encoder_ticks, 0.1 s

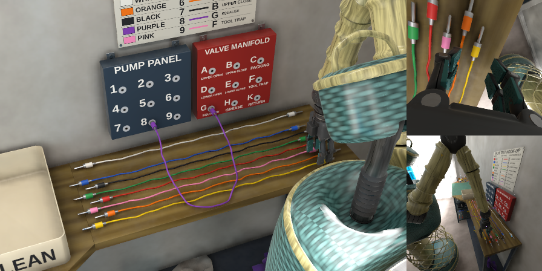R joints 146 9 -16 128 -6 -16 86, 543 -397 860, -1 -5 -100, -99 15 0, 56. Torso joints 589. Base. Camera -369 601 2007, 65 -40 -64, -52 -86 1
3707,2156,1863,3505,1984,1861,3021,56,589,0,0,2048

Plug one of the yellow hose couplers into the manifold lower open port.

3698,2159,1863,3502,1984,1867,3020,28,589,0,0,2048
